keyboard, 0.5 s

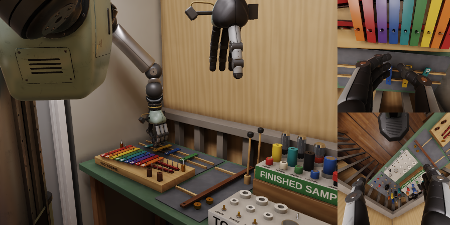R 132 65 679, 0 100 0, -4 0 100, 126, tips 0 -75 145, 23 74 147, 0 74 147, -23 74 147. L -67 446 1307, 1 100 0, -70 1 71, 13, tips 0 16 145, 23 -14 146, 0 -14 147, -23 -15 147. Base. Camera 531, -1 24 97, 100 3 0

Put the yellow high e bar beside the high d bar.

L> d14 f20 w88 e1 x1
